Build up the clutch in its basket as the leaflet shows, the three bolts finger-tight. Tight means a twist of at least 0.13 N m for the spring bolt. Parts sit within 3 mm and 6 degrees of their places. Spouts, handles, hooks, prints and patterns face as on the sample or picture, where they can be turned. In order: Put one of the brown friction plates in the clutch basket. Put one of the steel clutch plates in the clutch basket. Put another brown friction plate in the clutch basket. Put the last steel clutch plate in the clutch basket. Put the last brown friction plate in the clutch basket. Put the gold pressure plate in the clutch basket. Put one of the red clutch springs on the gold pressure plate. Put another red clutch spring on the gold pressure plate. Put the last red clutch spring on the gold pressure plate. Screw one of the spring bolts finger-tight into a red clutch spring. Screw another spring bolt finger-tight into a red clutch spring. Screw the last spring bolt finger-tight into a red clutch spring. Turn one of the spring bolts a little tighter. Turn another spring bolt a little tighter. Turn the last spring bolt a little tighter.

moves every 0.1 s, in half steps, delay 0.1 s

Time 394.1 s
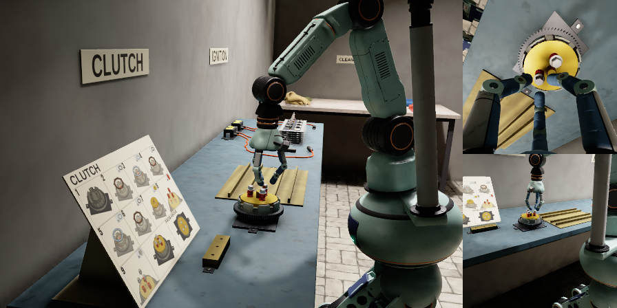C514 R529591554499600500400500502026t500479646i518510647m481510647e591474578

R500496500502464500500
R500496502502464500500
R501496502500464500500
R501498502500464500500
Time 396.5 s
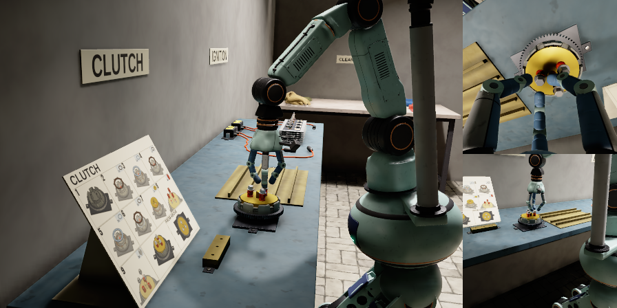C514 R529592554500600500407500464026t500479646i518510647m481510647e590474578

R500516500500510500500
R500510500
hold
hold
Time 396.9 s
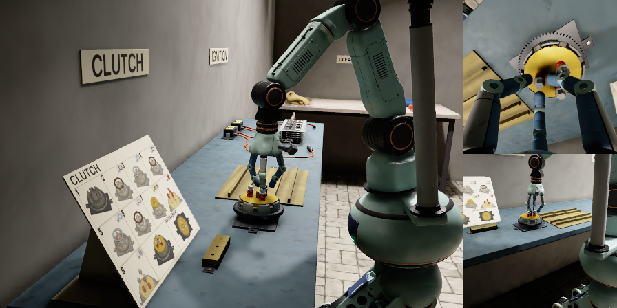C514 R529594554500600500404500471026t500479646i518510646m481510647e589475578

Rt500505500i496498500m505498500
hold
Rt500505500i496497500m505498500
Rt500505500i496497500m505497500
Rt500505500i496497500m505497500
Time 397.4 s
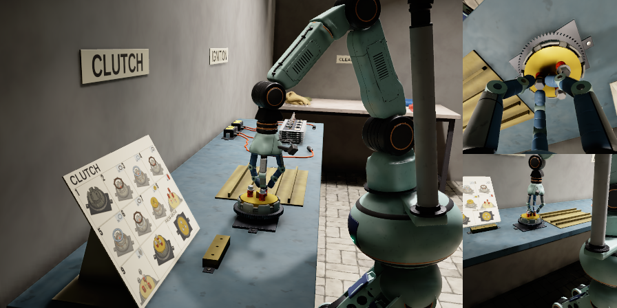C514 R529594554500600500404500471017t500484646i514508647m486509647e589475578

Rt500505500i495498500m505497500
Rt500499500i495498500m505497500
Rt500507496i491495495m509494494
Rt500519489i477487483m524486482
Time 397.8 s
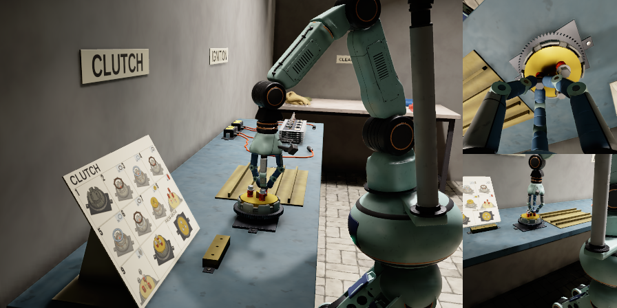C514 R529594554500600500404500471011t500486647i512506648m489507648e589475578

R500502500t500530480i466480468m535480467
Rt500532477i464480465m536479464
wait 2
Rt500530478
R500500500500514500500i465479465
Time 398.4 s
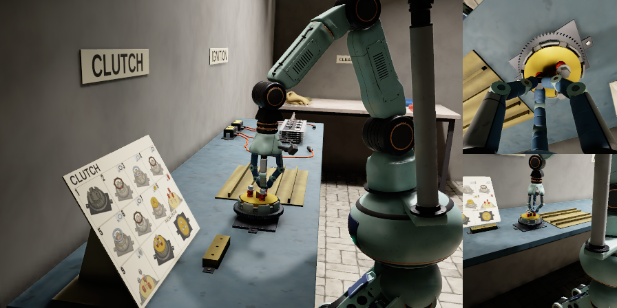C514 R529594554500600500404500471007t500488646i510506646m490506646e589475578

R500502500500538500500
R500502500500554500500
R498502500500560498500
R499502498500548498500t500530479i462482465m533477465
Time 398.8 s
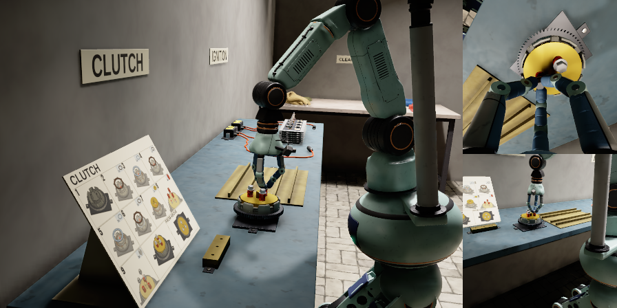C514 R529594555499600500400499500008t500488646i512503646m492508646e589475578

hold
Ri460485464m530474466
hold
hold
R499502496500526498500
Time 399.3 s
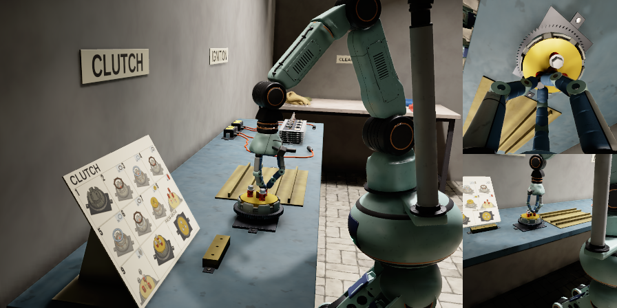C514 R529594555499600500401499515008t500488646i514502646m494509646e589475578

R499502496500548498500t501530479i459486464m529473466
R497502495502536499500
Rt501530479i457488463m528469466
Rt501530479m529468465
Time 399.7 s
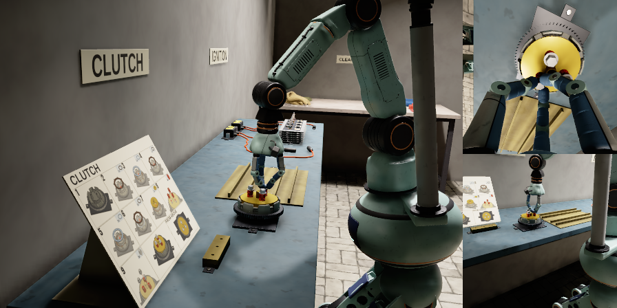C514 R529594554499600500407499537008t500488646i512501646m492511646e589475578

Ri464485466m534475464
Rt500523485i472488477m528480475
Rt500508496i489495494m511492494
Rt500499500i501501500m498500500
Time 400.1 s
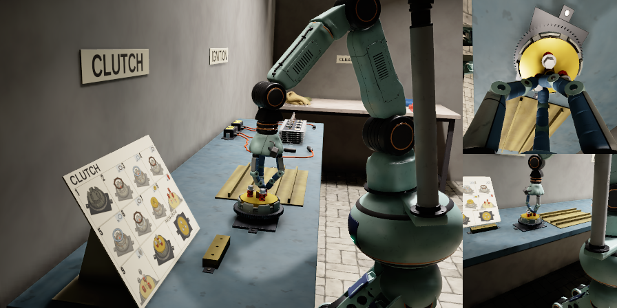C514 R528595554499600501407499537007t500488645i510501645m493511646e588475577

Rt500497500i503502500m496501500
R501502504500500500500t500495500i504503500m494502500
Rt500492500i508508500m490502500
Rt500491500i508509500m491500500
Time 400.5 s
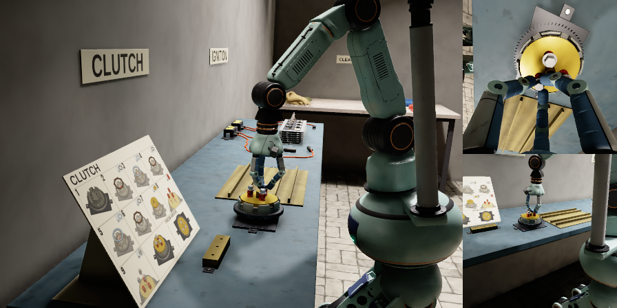C514 R529595554500600500407499537015t500484646i514502646m489512646e588475578

Rt500496501i505509501m494499501
R498498500i501504501m497498501
R500488500500494500500
R500480500500486500500t500501500m500499500
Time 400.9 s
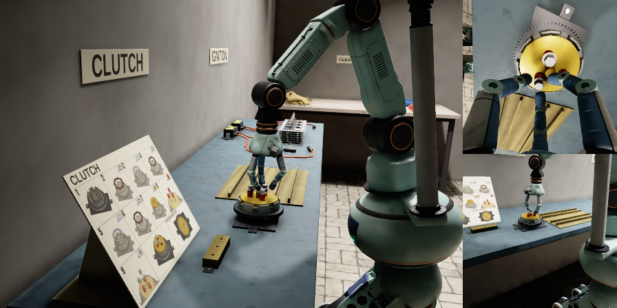C514 R528594554500600500407499537028t500478647i520511646m482511647e589475578

R500480500500476500500
R496486499498468500500
R493488496499464498500
R492490498500464498500
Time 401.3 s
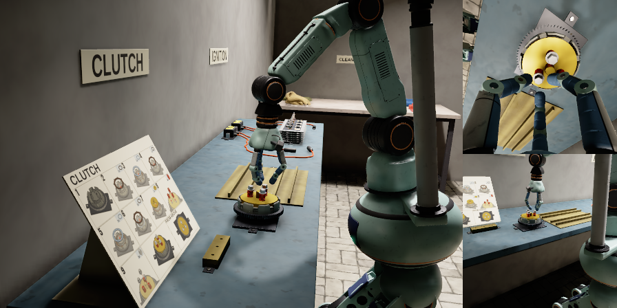C514 R528590554500600500402500518027t500479647i519511647m481511647e591474578

R490494498500464500500
R488496497500464500500
R486498497500464500500
R487500495500464500500
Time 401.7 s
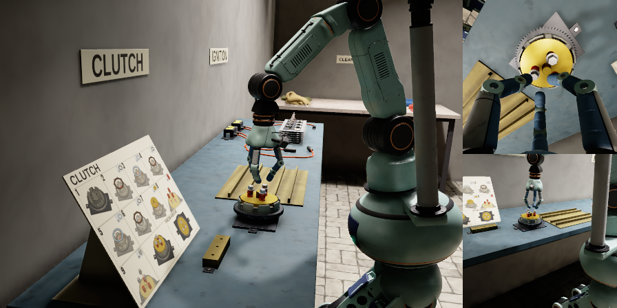C514 R526589554500600500400500490027t500479647i519511647m482511647e590475578

R487502495500464500500
R486500497500464500500
R488500497500464500500
R488500497500464500500
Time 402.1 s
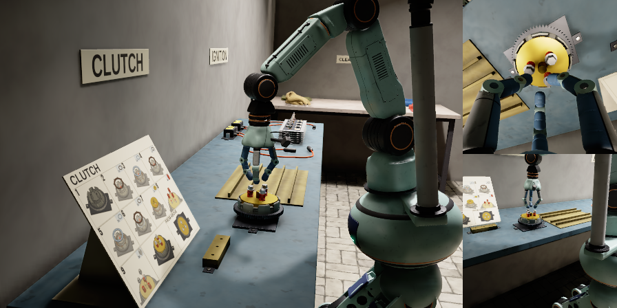C514 R523589553500600500408500460027t500479647i519511647m482511647e587476577

R486500497500464500500
R486500497498466500500
R488502497498468500500
R490502498500470500500
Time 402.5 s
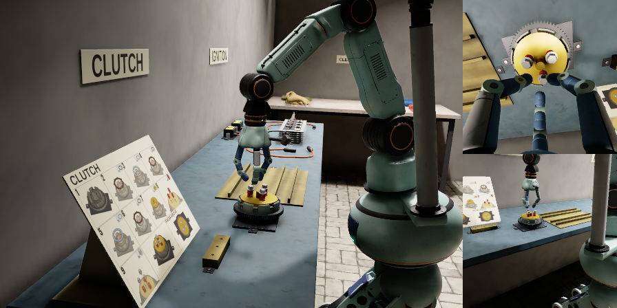C514 R520589552500600499420500440027t500479647i519511647m482511647e585476577

R492504498502476500500
R496504499500482500500
hold
R500500500500498500500
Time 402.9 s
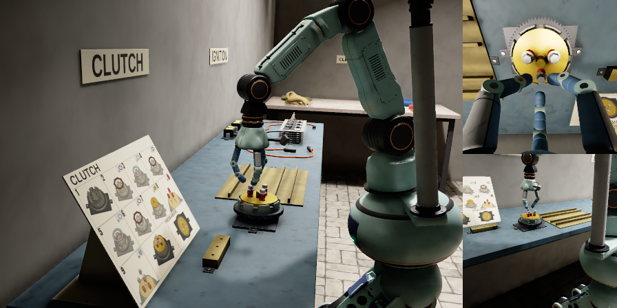C514 R519590552501600500431500427027t500479647i519511647m482511647e584477576

hold
hold
R500508498500514500500
R501516496500526500500
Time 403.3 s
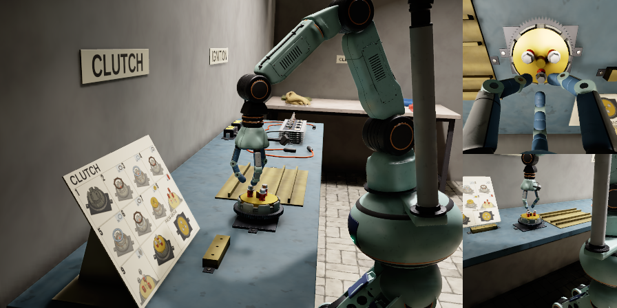C514 R519590552500600500428500430027t500479647i519511647m482511647e583477576

R501522496500518500500
R500522498500508500500
hold
hold
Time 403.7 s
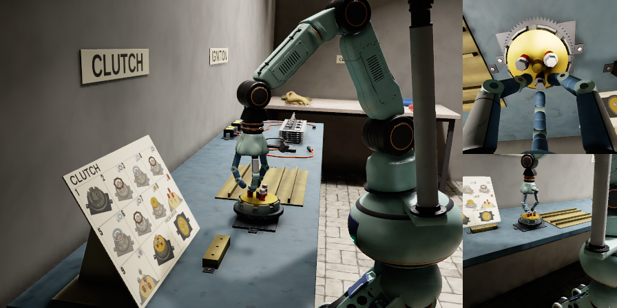C514 R519594551501600500422501437027t500479647i519511647m482511647e581478575

R498500500
hold
Rt500505500i496498500m505497500
hold
Rt500505500i496498500
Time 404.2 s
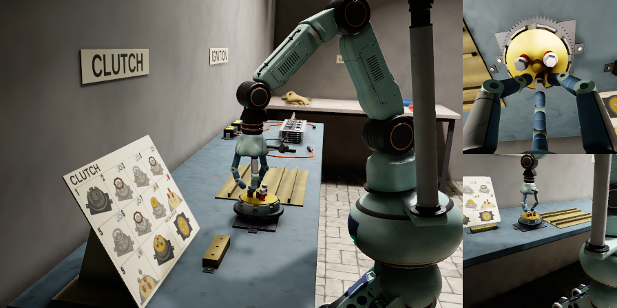C514 R519594551501600500422500437023t500481647i517510647m483510647e581479575

Rt500505500i496498500m505497500
Rt500505500i496498500m505497500
Rt500505500i496498500m505497500
Rt500500499i495497500m501499500
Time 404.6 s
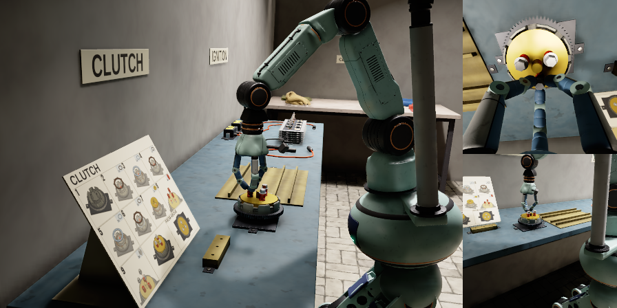C514 R519594551501600500422500437013t500486647i514508647m488507647e581479575

Ri495497500
Rt500509496i492495495m511494494
Rt500522489i478487483m526485482
Rt500531480i467481468m537479466
Rm535480468
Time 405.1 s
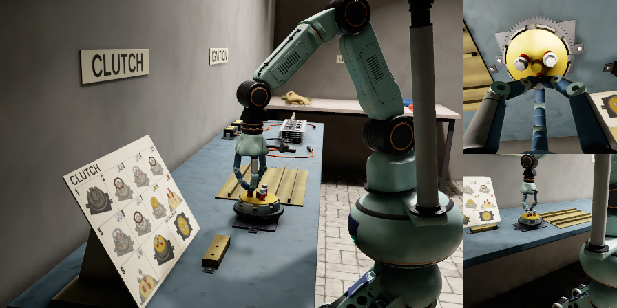C514 R519594551500600500422500437007t500488646i510506646m490506647e581479575

Rt500524485i472484477m529482476
Rt500523486i473484478m528483477
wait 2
R500500500500504500500
R500500500500524500500
R500502500500546500500
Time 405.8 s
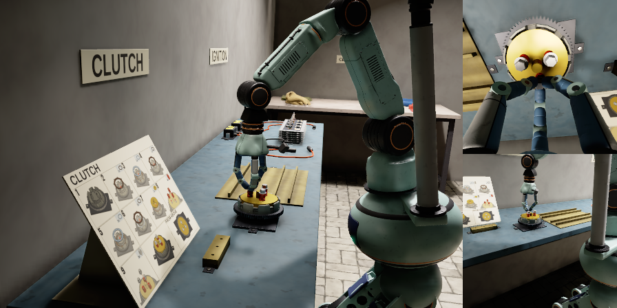C514 R519594551500600500421500438007t500488646i510506646m490506647e581478575

R500502500500558500500
R500502498500556498500t500525485i470485476m529480475
R500502498500536498500t500528482i467484471m531478471
Rt500530479i464482467m534476466
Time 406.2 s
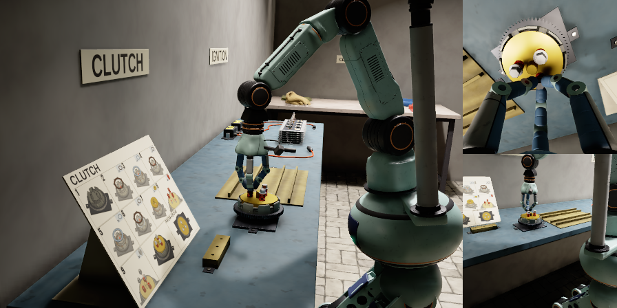C514 R519594551500600500404500472007t500488646i511505646m491507647e581478575

Rt500531478i463482465m535475464
hold
R500502498500502500500
R500502498500518500500
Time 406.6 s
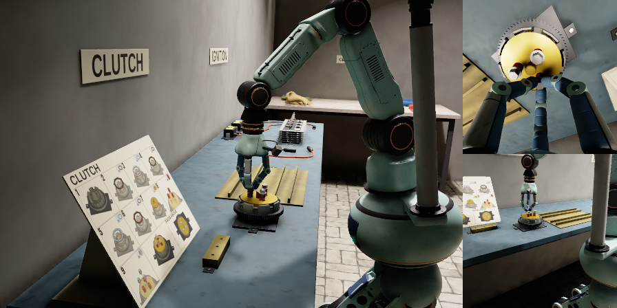C514 R519594551500600500403500478007t500488646i511505646m491507647e581478575

R500502498500534498500
R500502498500542498500
R500502498500542498500i462482464m534474464
R500502498500526498500
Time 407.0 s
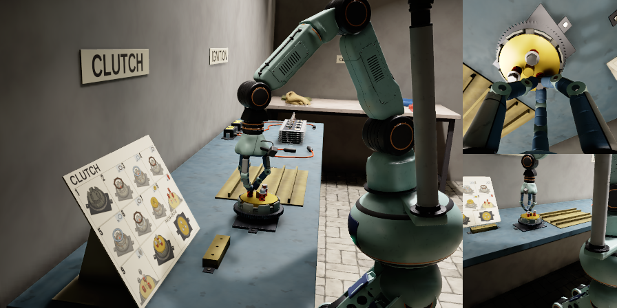C514 R519594551500600500400500499007t500488646i511505646m491507647e581478575

hold
hold
R500502498500524500500
R500502498500544500500
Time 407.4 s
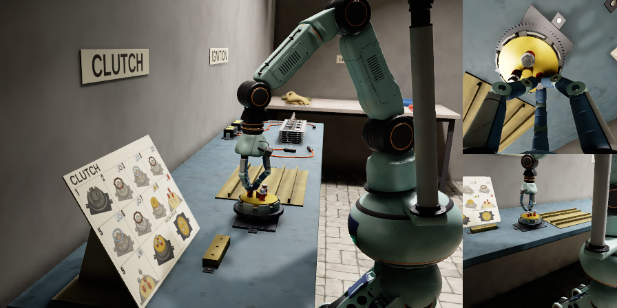C514 R519594551500600500401500510007t500488646i511505646m491507647e581478575

R500502498500534498500i462483464m534473464
hold
hold
R500502498500526500500
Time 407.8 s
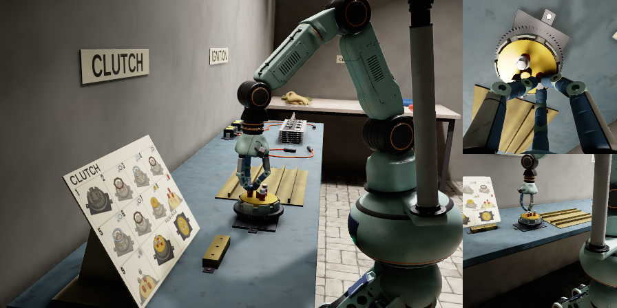C514 R519594551500600500405500531007t500488646i511504646m491508647e581478575

R500502498500546500500i461484464m533472464
R499502498500532498500
R499502498500512498500
hold
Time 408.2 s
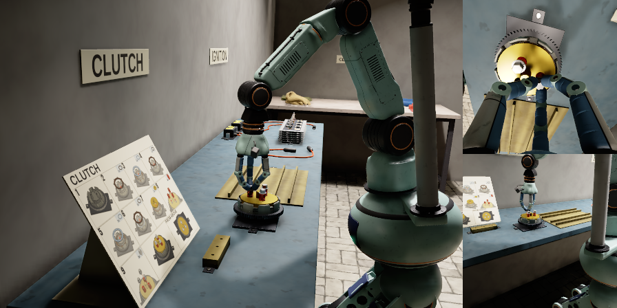C514 R519594551500600500414500551007t500488646i511504646m491508647e581478575

Ri460485463m533471463
R499502498498504500500
R499502498498520500500
R499502498500534498500
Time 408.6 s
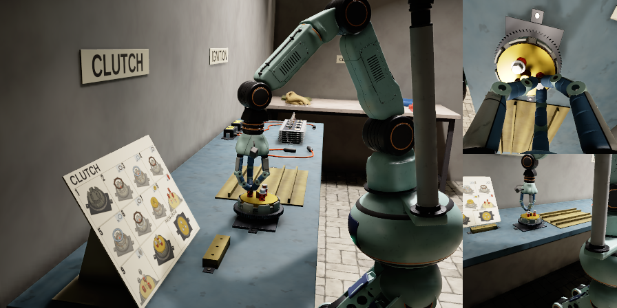C514 R519594551499600500415500553007t500488646i511504646m491508647e582478575

R499502498500526498500t501531478i460486463m532470463
hold
hold
R499502498500522500500
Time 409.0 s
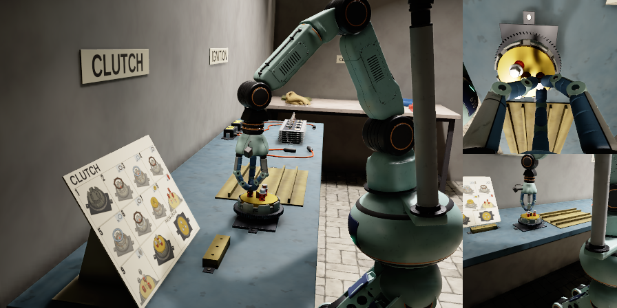C514 R519594551500600500424500565007t500488646i511504646m491508647e581478575

R499502498500538500500
R499502498499526498500t501531478i459487463m531469463
R499502498499510498500
hold
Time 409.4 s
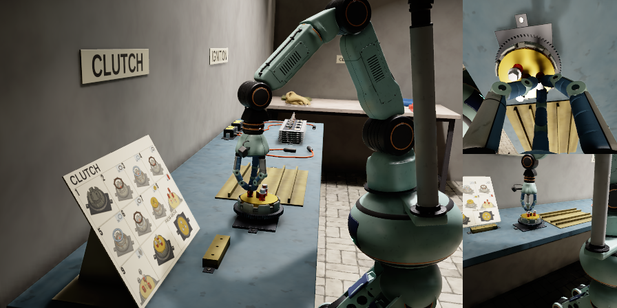C514 R519594551500600500436500577008t500488646i512504646m492508646e581478575

hold
R499502498500520500500
R499502498500538500500t501531478i459489463m531468463
R499502498498528500500t501531478
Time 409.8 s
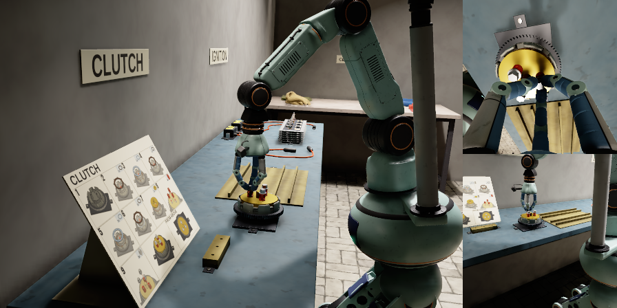C514 R519594551500600500441500581008t500488646i512504646m492508646e581478575

Rt501531478i458489463m530467463
Rt501531478
Rt501531478
R499502498500506500500t501531478i458490463
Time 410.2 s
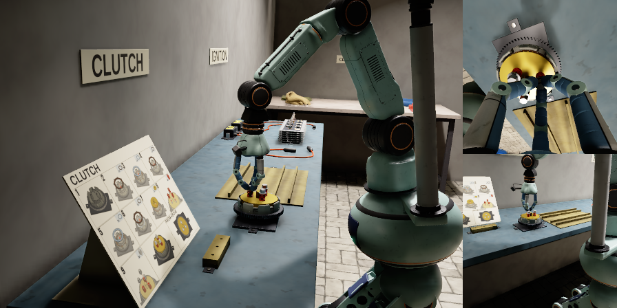C514 R519594551500600500450500587008t500488646i512504646m492508646e582478575

R499502498500522500500t502531478
R499502498499534498500t502531478m530466463
R499502498499526498500t502531478
R499502498498512500500t502531478
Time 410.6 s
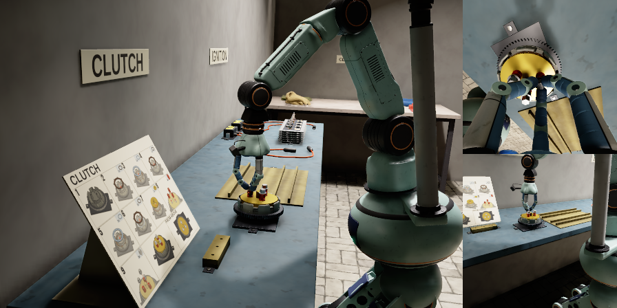C514 R519594551500600500462500593008t500488646i511504646m492508647e581478575

Rt502531478
Rt502531479i458491463m529465463
Rt501524485i464490471m527472471
Rt500509496i487496494m510491494
Rt500499500i501500500m499501500
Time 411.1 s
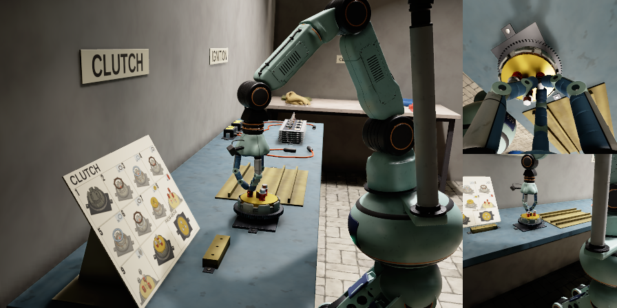C514 R519594551500600500466500594008t500488646i512504646m492508646e581478575

R497502497500502500500t500497500i503502500m497502500
Rt500495500i504503500m495502500
Rt500491500i507506500m491502500
R500500500t500493500i505505500m490501500
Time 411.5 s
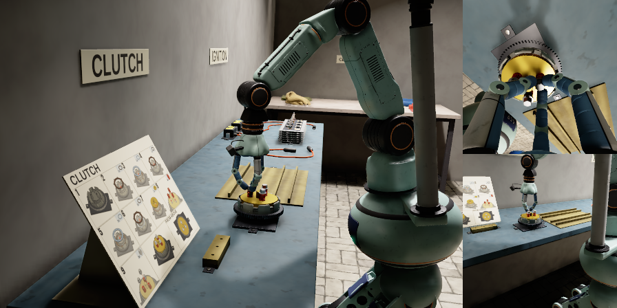C514 R519594551500600500467500594014t500485647i514506646m489511647e581479575

Rt500496500i503503500m493500500
R500498500m498499500
R500490500500494500500
R500482500500486500500
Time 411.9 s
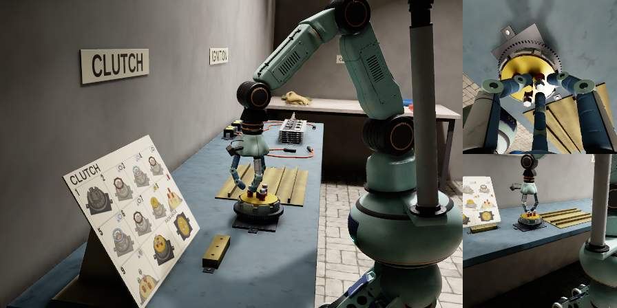C514 R518594551500600500467500594027t500478647i519510646m481511647e582478575

R502484500500474500500
R502490499500466500500
R502492499500462500500i500501500
R502492499500462500500
